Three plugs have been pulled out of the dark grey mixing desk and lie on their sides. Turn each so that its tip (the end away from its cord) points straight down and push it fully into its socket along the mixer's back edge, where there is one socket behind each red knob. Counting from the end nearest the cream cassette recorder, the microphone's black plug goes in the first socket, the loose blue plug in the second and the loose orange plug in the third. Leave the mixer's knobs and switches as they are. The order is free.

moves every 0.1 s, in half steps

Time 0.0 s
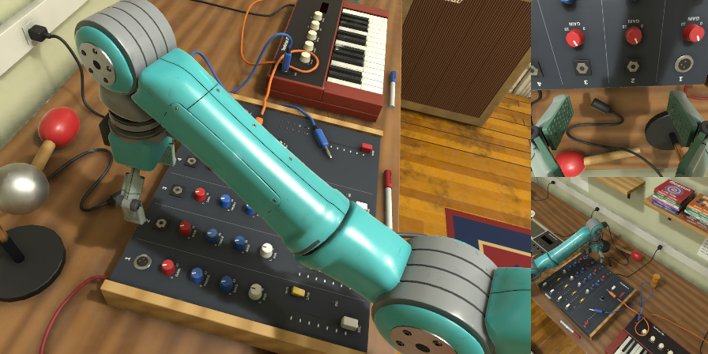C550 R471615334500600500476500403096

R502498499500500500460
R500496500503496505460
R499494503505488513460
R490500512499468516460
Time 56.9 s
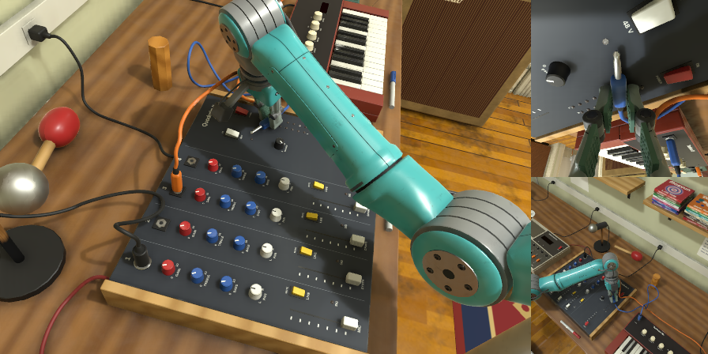C550 R516625389523594525428500569014

R502498499500500500504
hold
hold
R502498499498500501500
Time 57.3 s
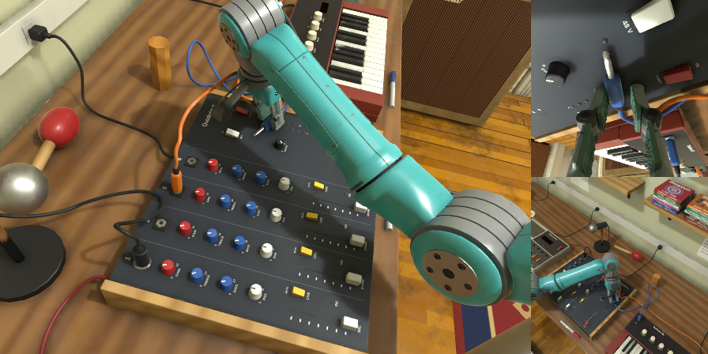C550 R516625389524594525428500569022

R502498499488500511500
R502500499476500523500
R502500499467500532500
R502500499463500537500
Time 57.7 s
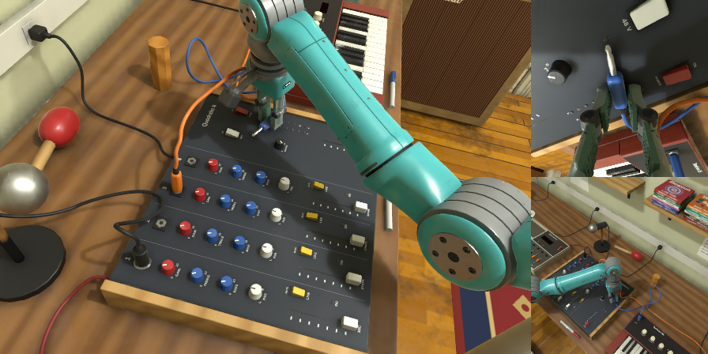C550 R516625389509599510428500569018

R502496499460500540500
R502492499456500542500
R502492499456500542500
R504492500456500542500
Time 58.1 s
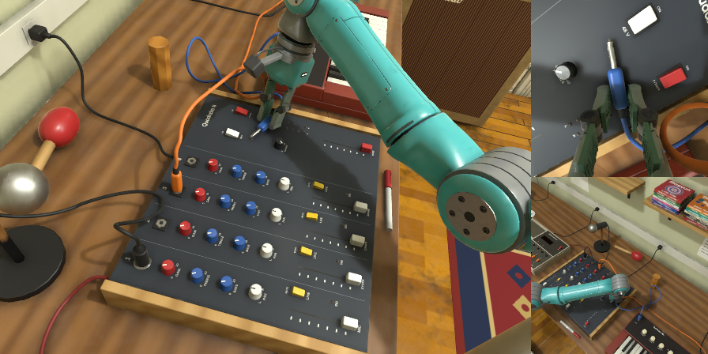C550 R516625389480596479427500569018

R504494500456500542500
R503496501460500540500
R503498501466502535500
R504498498471502528482
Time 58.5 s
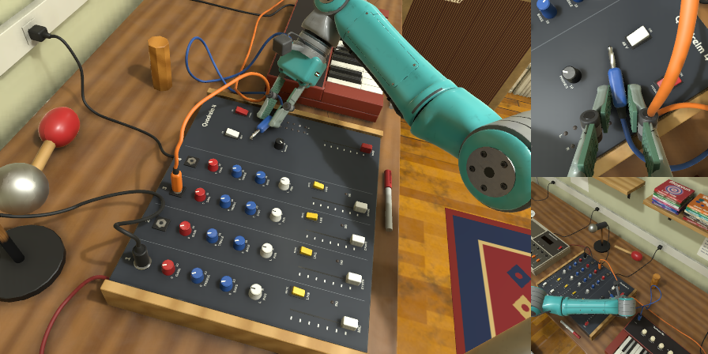C550 R516624389455576453427500569018

R504496498482500518500
R502496499
hold
hold
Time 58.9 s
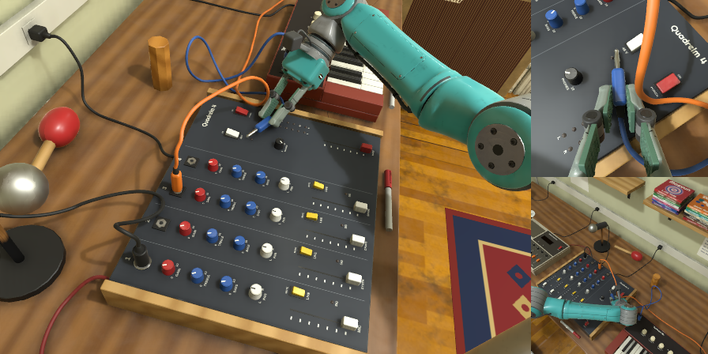C550 R516624390449568447427500569014

hold
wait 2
R501498497
R501498497500500500510
R501498497500500500504
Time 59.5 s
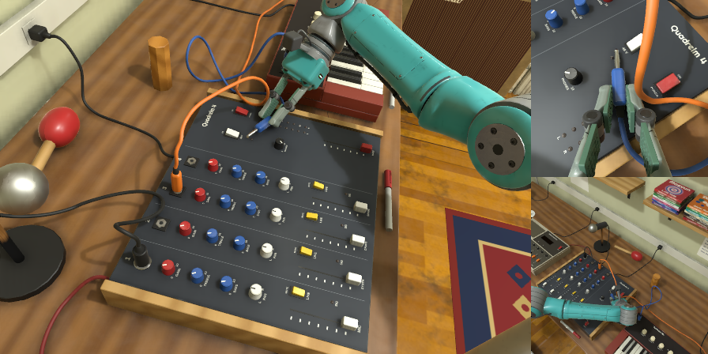C550 R516624390449568447427500569014

hold
hold
hold
R495496489
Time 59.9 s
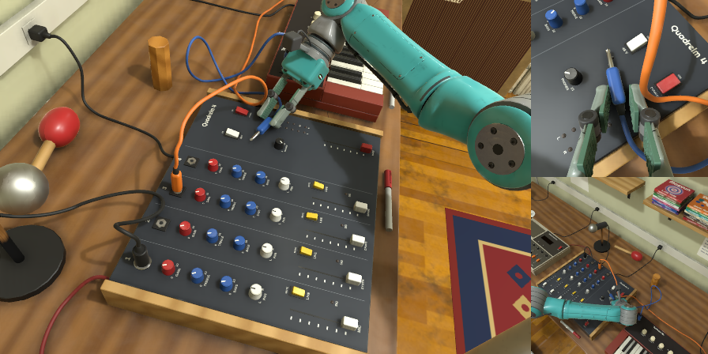C550 R516624390449568447427500569019

R489496483
R492498488
hold
hold
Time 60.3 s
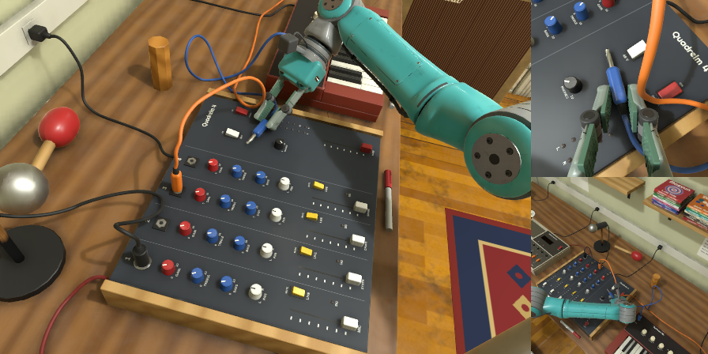C550 R514624388450568447427500569018

R501496497500500500491
R501496497500500500491
R501498497500500500482
hold
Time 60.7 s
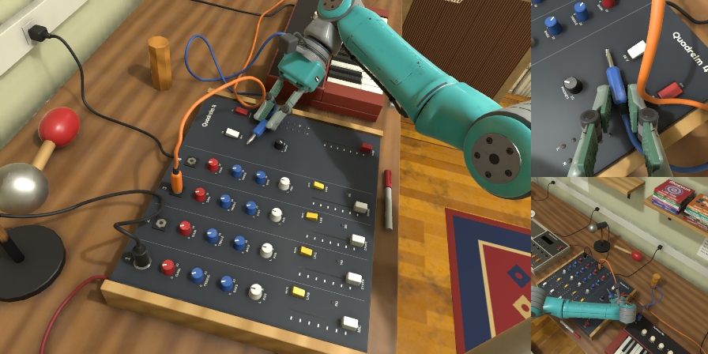C550 R514624388450568447427500569018

hold
hold
hold
hold
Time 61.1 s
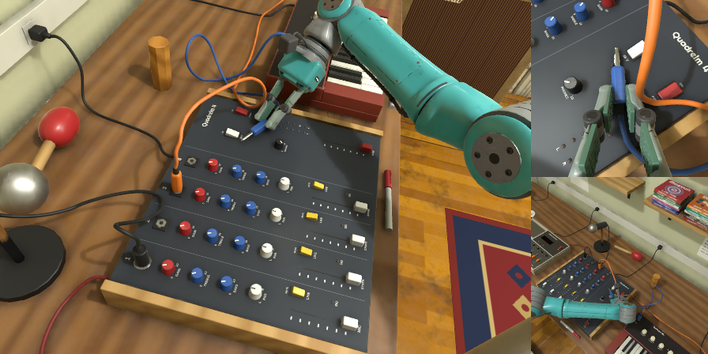C550 R514624388450568447427500569014

R500480496504500503500
R500462491509500504500
R497448481520492508500
R494440470530482514500
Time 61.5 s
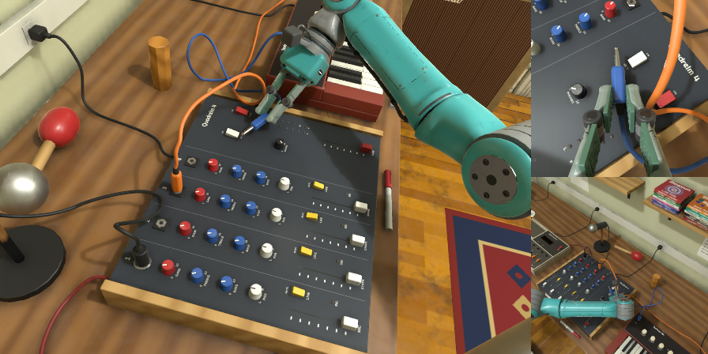C550 R514618386448570451426492567014

R488436454542474517500
R486438445550466520500
R484446437554462518500
R480452434556460517500
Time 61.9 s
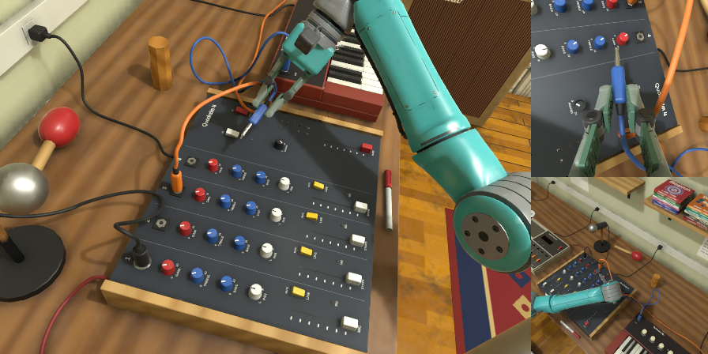C550 R511605375448579467417462540014

R480460429556458517500
R479466428556456514500
R477474427555456512500
R476480425557456511500
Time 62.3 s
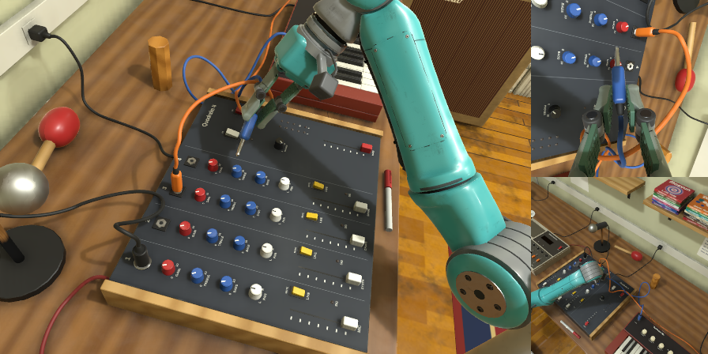C550 R506598359447584485417446491014

R473486424557454511500
R471492425556454510500
R469500426556454505500
R466506428555454503500
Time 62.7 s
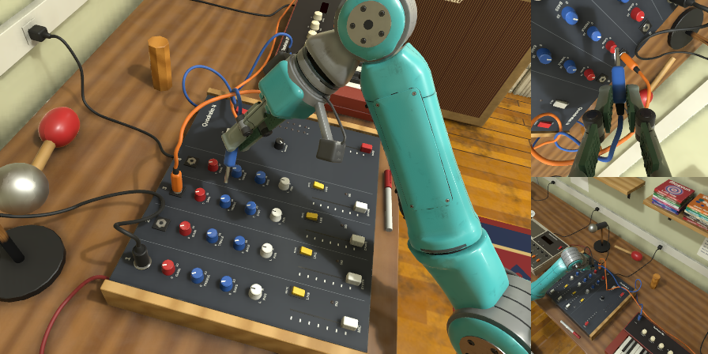C550 R500597343444583503432456442014

R460512430555454502500
R454520436555456502500
R446528447553458503500
R444530459549464504500
